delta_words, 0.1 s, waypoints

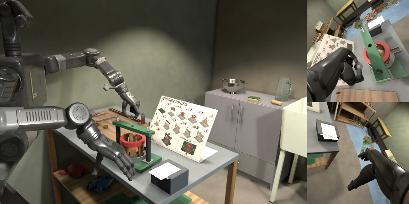R -126 443 703, 0 100 0, 100 0 -4, 96, tips 15 -12 123, 21 106 124, 4 106 125, -13 107 122, -28 104 102. L -112 445 1220, -1 100 0, -88 -1 47, 13, tips 17 -27 107, 18 -65 108, 6 -45 64, -10 -41 58, -21 -41 52. Base. Camera 1434, 0 28 96, 100 -1 0

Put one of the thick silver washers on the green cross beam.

R left 1t500500500 L right 64 up 38 near 97 ccw 1 tipright 1 close 13t500498498i500505498m500500500r501500500l501500500 B500500500
